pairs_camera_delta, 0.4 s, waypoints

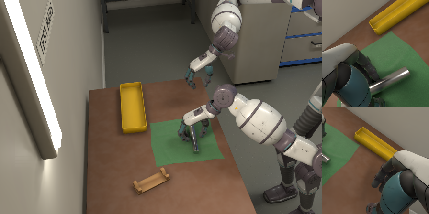R 183 -109 1612, 4 76 65, -99 12 -8, 36, tips 21 29 153, 30 86 154, 6 86 154. L 143 122 1478, 4 76 65, 99 -10 5, 43, tips 22 -24 153, 30 -87 154, 6 -88 154. Base. Camera 1897, -4 -76 -65

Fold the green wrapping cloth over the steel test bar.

R: position x=+1 y=+45 z=-15 rotation rx=-0.2 ry=-2.1 rz=-1.9 grip=-1 thumb thumb_x=+0 thumb_y=+0 thumb_z=+0 index index_x=+0 index_y=+0 index_z=+0 middle middle_x=+0 middle_y=+1 middle_z=+0 | L: position x=+15 y=-11 z=-44 rotation rx=-0.1 ry=+1.4 rz=+1.0 grip=-26 thumb thumb_x=+1 thumb_y=-15 thumb_z=-2 index index_x=+0 index_y=+7 index_z=-1 middle middle_x=+0 middle_y=+4 middle_z=+0 | base forward=+0 left=+0 turn_left=+0.0
